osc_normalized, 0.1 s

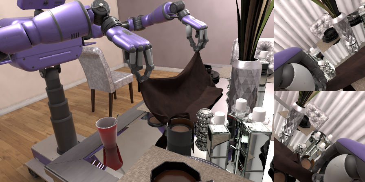R 898 -70 289, 6 0 -100, 100 7 6, 0, tips 30 72 215, 42 97 219, 11 95 217, -18 75 98, -39 73 88. L 899 649 289, 6 0 -100, -99 8 -6, 0, tips 28 -74 215, 40 -90 218, 11 -96 219, -18 -75 98, -39 -74 89. Camera 1415 -779 568, -57 74 -37, 81 58 -8

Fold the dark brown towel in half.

[-0.025, -0.001, 0.143, 0.010, 0.021, -0.013, 1.00, 0.000, 0.000, 0.000, 0.000, 0.000, 0.000, 0.000, 0.000, 0.000, 0.000, 0.000, 0.000, 0.000, 0.000, 0.000, -0.021, -0.004, 0.140, 0.001, 0.012, 0.003, 1.00, 0.000, 0.000, 0.000, 0.000, 0.000, 0.000, 0.000, 0.000, 0.000, 0.000, 0.000, 0.000, 0.000, 0.000, 0.000]
